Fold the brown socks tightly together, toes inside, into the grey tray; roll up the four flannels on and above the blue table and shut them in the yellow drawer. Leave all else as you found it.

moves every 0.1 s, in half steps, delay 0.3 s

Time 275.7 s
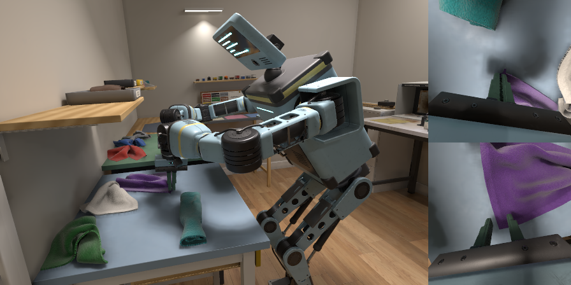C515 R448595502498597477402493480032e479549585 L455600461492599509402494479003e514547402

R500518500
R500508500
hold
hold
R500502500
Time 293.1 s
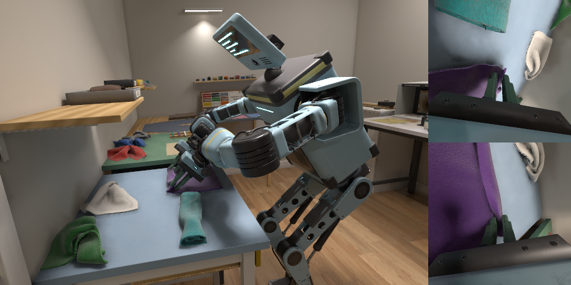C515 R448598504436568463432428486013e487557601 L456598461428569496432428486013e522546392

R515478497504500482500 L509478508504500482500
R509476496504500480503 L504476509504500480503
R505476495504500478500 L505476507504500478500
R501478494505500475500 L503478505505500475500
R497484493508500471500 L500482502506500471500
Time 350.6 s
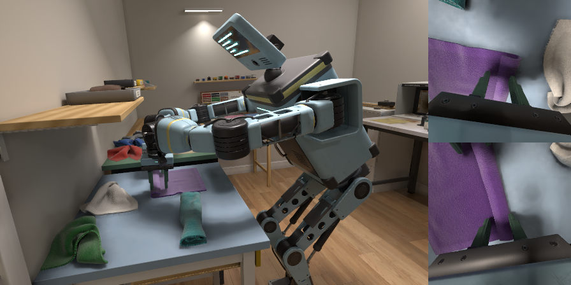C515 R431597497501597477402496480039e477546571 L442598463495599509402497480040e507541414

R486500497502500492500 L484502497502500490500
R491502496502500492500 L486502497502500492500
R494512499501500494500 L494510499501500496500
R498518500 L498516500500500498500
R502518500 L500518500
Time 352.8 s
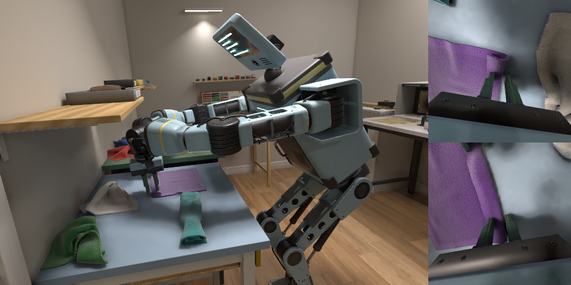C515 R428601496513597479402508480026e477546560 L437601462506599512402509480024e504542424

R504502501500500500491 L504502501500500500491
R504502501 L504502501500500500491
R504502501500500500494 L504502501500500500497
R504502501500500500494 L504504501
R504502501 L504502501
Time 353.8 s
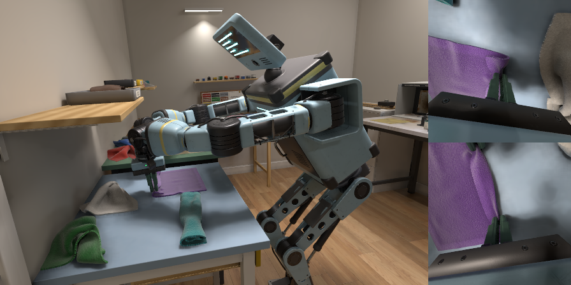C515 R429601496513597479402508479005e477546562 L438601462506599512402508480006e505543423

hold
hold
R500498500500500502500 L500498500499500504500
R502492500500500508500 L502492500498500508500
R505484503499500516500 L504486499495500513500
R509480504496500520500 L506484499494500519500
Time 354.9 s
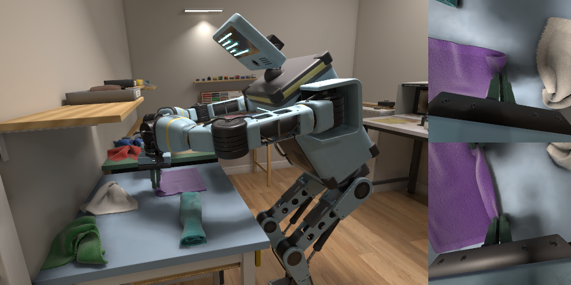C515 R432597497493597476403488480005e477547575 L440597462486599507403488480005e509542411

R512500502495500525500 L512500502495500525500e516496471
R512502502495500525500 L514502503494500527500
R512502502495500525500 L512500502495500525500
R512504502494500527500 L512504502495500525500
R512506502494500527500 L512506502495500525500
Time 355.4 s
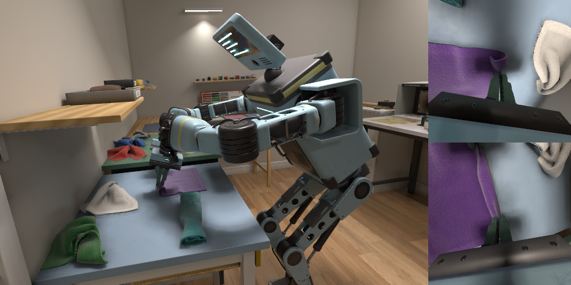C515 R435596497470591471409464481005e479548586 L444596463462592502409463481005e514541402

R512506502495500525500 L514508501495500525500
R512508502495500524500 L512506502495500525500
R510508502496500522500 L510508502496500522500
R505506503497500516500 L506506501497498514500
L502504500498500508500
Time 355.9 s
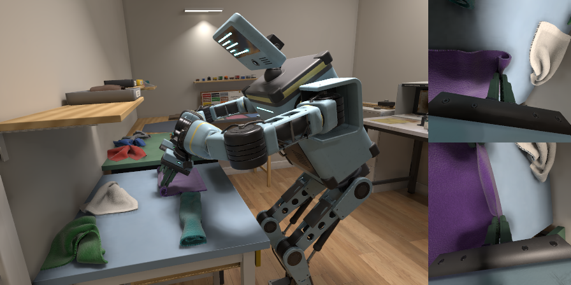C515 R438597498451580467419444483005e481551591 L447597464443582499419443484005e516544398

R502502500 L500502500
hold
hold
L500500500500498498497
L500500500500498498504
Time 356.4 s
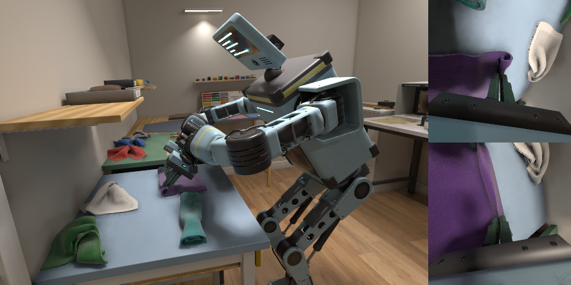C515 R439598498444575465425436484005e483554594 L448599464435576498425436485005e518547397

L502498500500500498500
L502498500501500496507
hold
L500500500501500494504
L504502501503500484500
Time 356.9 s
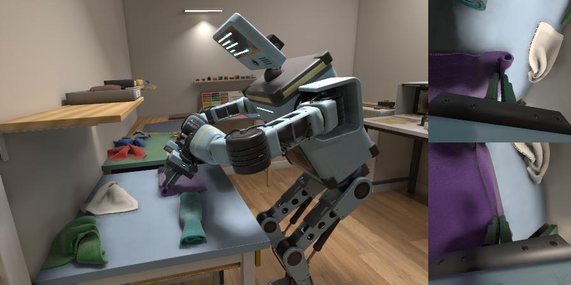C515 R439598498444575465425436484005e483554594 L448598464437577498424437484014e518546397

L506502501505500476503
L506500501506500471500e490480508
L506502501506500469503
L508502502506500469500
L508502502506500471500
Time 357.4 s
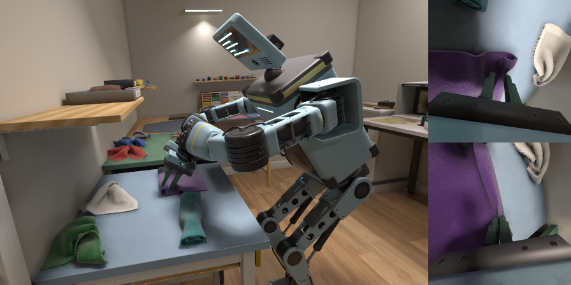C515 R439598498444575465425436484005e483554594 L449599464448585500416449482021e517545398

L506498501506500471500
L506492501506500471500
L504482501505500476500
L500480500504500482503
L496482499504500478500
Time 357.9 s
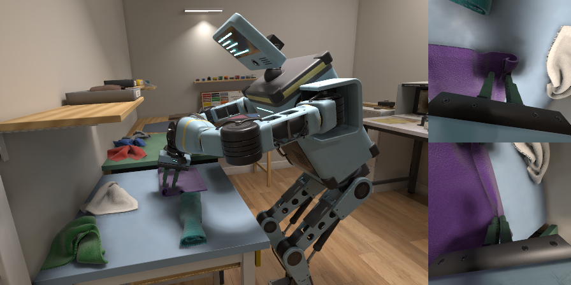C515 R439598498444575465425436484005e483554594 L451598465477597506404479480024e513542402

L492486498506500473500
L486492497506500473500
L480496496505500475500
L478498496504500478500
L478498496504500482500
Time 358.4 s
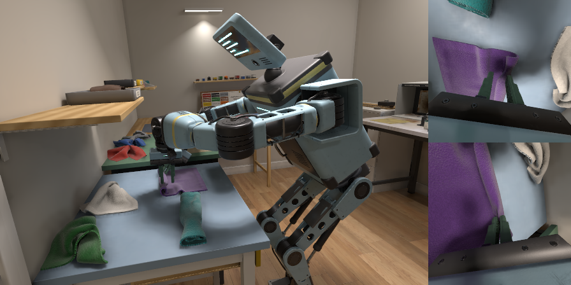C515 R439598498444575465425436484005e483554594 L450594464499599510402501479027e509540409

L482500496503500486500
L488500498502500490500
L494500499
hold
hold
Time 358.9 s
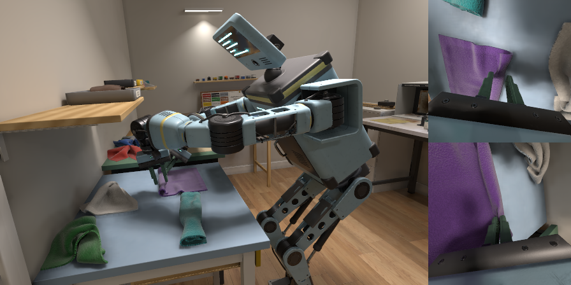C515 R439598498444575465425436484005e483554594 L445593463514598514404517480027e506540419

L500506500498500508500
L500512500497500514500
L502518498496500520500e511504466
L502522498496500522500e514502462
L502522500497500516500
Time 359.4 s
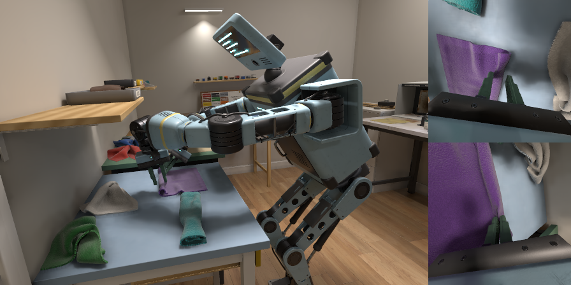C515 R439598498444575465425436484005e483554594 L444594463512598513403514480027e505540419

L502520502498500510500
L500512502
L500506500
hold
L500502500500500500492
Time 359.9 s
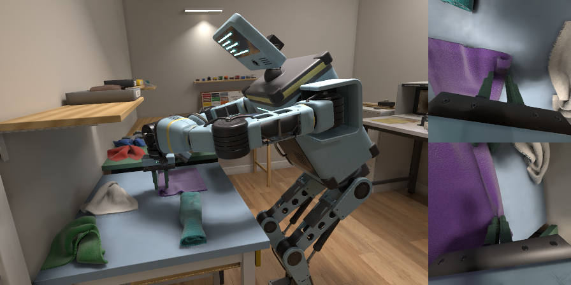C515 R439598498444575465425436484005e483554594 L445600463498599510402500480027e508541412

hold
hold
hold
L500500500500500500490
L500500500500500500490
L500502500
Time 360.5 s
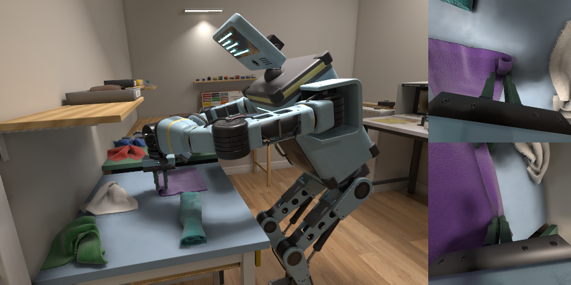C515 R439598498444575465425436484005e483554594 L445600463498599510402500480020e508542412

L500502500500500500495
hold
hold
hold
hold
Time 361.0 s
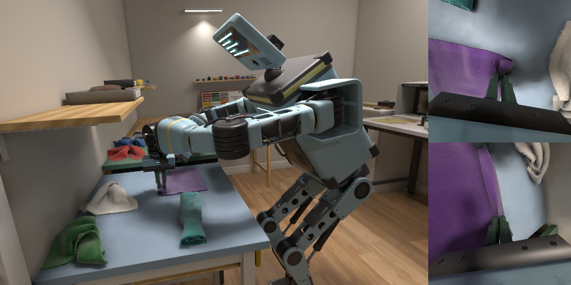C515 R439598498444575465425436484005e483554594 L445600463498599510402500480006e508542412

hold
L500502500500500500490
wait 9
R496496499 L498498500499500506500
R492492498 L496492499498500512500
R486486497500500502500 L493484496496500522500
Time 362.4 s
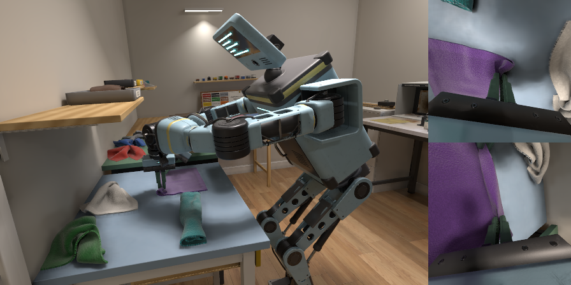C515 R439598498444575465425436484005e483554594 L445600463498599510402500480005e508542412

R484482497 L493480496494500527500
R484482497 L492480498494500529500
R484486497 L490484498494500529500
R484492497 L490490498494500531500
R484494497 L490496498494500531500
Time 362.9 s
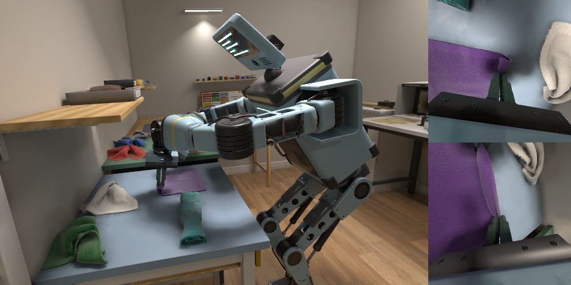C515 R436595497443575465425436484005e482553593 L444596463481598506404482480005e510540407

R486494497 L490496498494500529500e509496484
R488496498 L488496498494500529500
R488496498 L488496498494500531500
R488498498 L488496498494500529500
R492498498 L490496498495500525500
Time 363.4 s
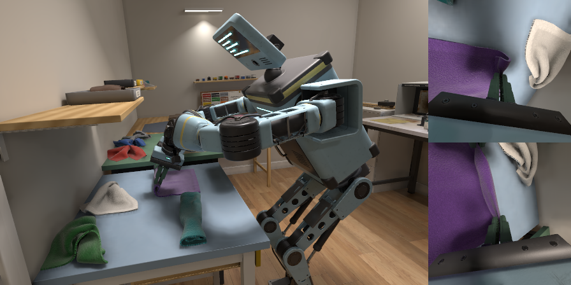C515 R432593497443575465425436484005e481552592 L441594462454589501413455482005e514539401

R494498499 L492496498496500518500
L496498499498500510500
hold
hold
hold
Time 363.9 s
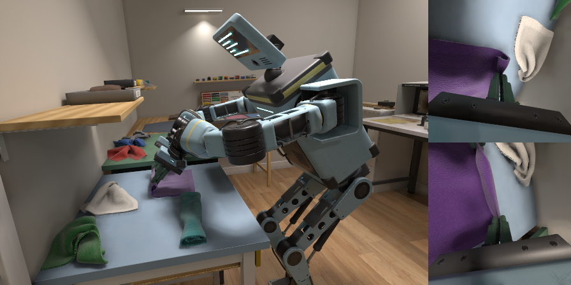C515 R430592496443575465425436484005e481551590 L438593462436577498425436484005e515541399

R502506500500500502500 L502504500500500502500
R505510503499500504500 L506508501499500504500
R509512504499500504500 L510510502499500506500
R516512503499500506500 L515510505499500506500
R520512504e504504509 L520508504
R522508504499500504500 L522506504497498504500
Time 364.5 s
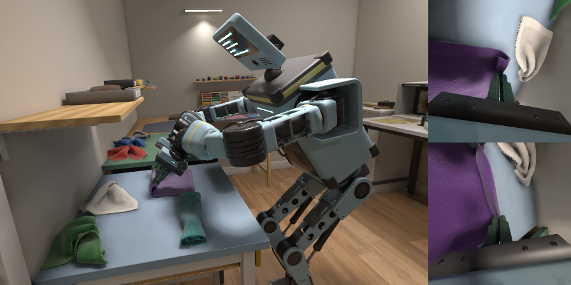C515 R431594496442573465426434485005e481552591 L439594462434575497426434485005e516542398

R522504504 L522506504
R524508505 L524508505500500502500
R524508505 L524508505
R524508505502500498500 L522508504500500498500e503498495
R518508504501500494500 L518508504501500494500
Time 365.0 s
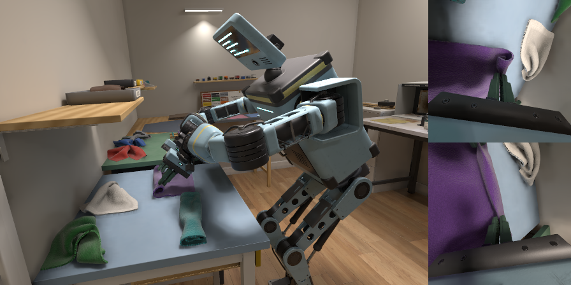C515 R436596498439571464429432485005e483554593 L445596463432573496428432485004e517544398

R512508502501500494500 L512506502501500494500
R506504501 L508504502
hold
hold
R500500500
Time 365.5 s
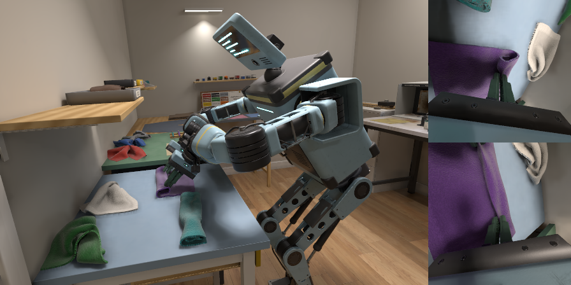C515 R441598499442573465426434484005e483555595 L450598464434575497426434485004e518545397

R500500500500500500497 L498500500500500500508
R500500500500500498500
R500500500501500496506 L500500502500500498510
R500498500501500496500 L502498502501500496504
R502498500501500496510 L502498500501500494497
R502500500501500494500 L500498500501500494505
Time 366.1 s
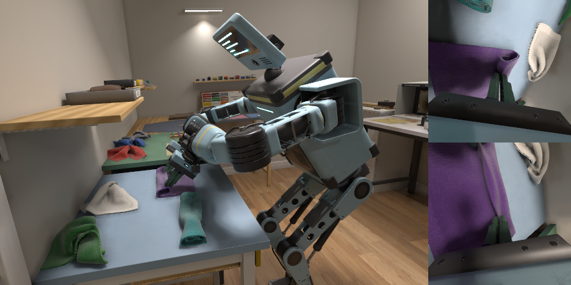C515 R441598499442574465426435484004e483555595 L450598464434575497426435485012e518545397

R500500500502500492504 L500500500501500494509
R502500500501500484500 L504502501503500484500
R506502499503500474504 L506502501505500475503
R508502502506500471500 L506502501506500471500
R508502502506500469503 L506502501506500469503
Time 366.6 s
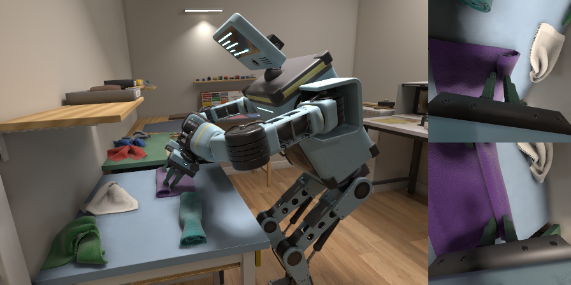C515 R442598499447578466422440484018e483554594 L450598464439579498422440484019e517544397

R508504502506500469500 L508502502506500469500
R508502502506500469500 L508500502508500469500
R506496501506500471500 L508498502506500471500e492488511
R506490501506500473500 L506492501506500473500
R504484501505500476500 L502484500505500476500
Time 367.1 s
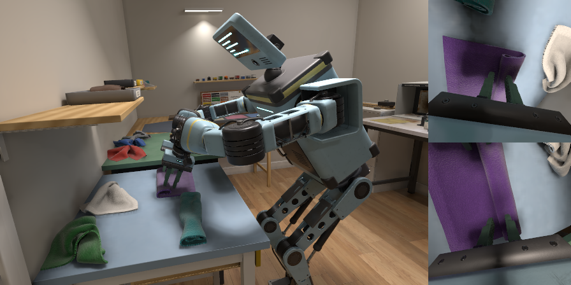C515 R444599499471591471408465481025e481550590 L452599465464593503408465481025e515542399

R498478500504500480500 L500478500504500480500
R494480499504500478500 L495480497504500478500
R490486498505500475500 L490488498505500475500
R484492497505500476500 L486494497505500476500
R478496496504500480500 L482496496504500480500
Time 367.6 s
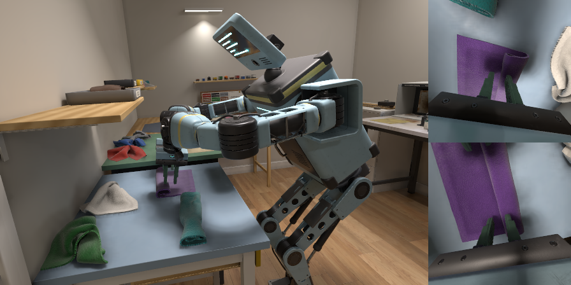C515 R444595499493597475403488480025e479547585 L453595465486599508403488480025e513539403

R476498495504500482500 L478498496504500482500
R476498495503500484500 L478498496503500486500
R476498495505500487500 L478500496503500486500
R478498496504500489500 L480500496502500488500
R482500496502500492500 L484500497502500492500
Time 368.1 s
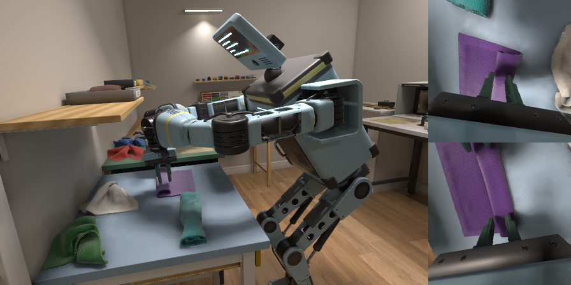C515 R438593498514597479403510480025e477544571 L447593464507599512403510480025e507539414

R486500497501500494500 L490500498501500494500
L494500499
L498500500
hold
hold
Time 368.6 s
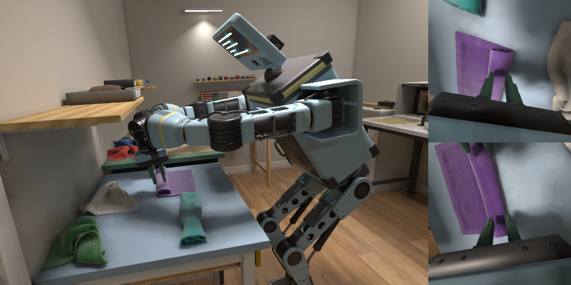C515 R434593497522596482404518480025e476543563 L444593463515598514404518480025e505538420

hold
hold
hold
L498500498
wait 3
R504500499499500504506 L504500501500500502506
R509502498498500508516 L508502500499500506516
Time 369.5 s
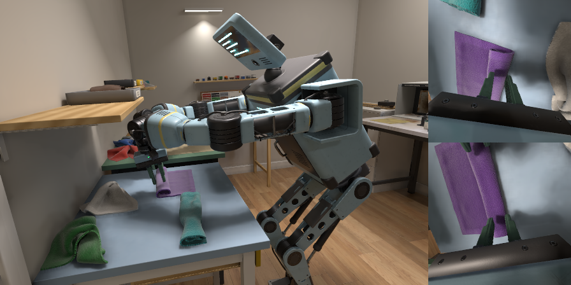C515 R434593497521596482404518480025e476543563 L444593463515598514404517480025e505538421

R515506499498500512500 L513506497498500512500
R519510498497500514508 L515508497497500516508e512498460
R516512499497500514500 L515512499497500516500e514498462
R513516498497500514500 L510514500497500514500
R510522500496500509500 L508520500498500510500
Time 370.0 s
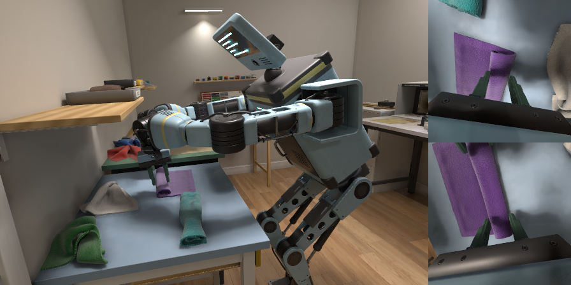C515 R437593497515597480403511480047e476544567 L446594462508599512403511480047e506539416

R506524501496500507500e502506519 L506524501499500506500
R502520500 L504522503
R500514500500500502500 L502516500500500502500
R502510500
hold
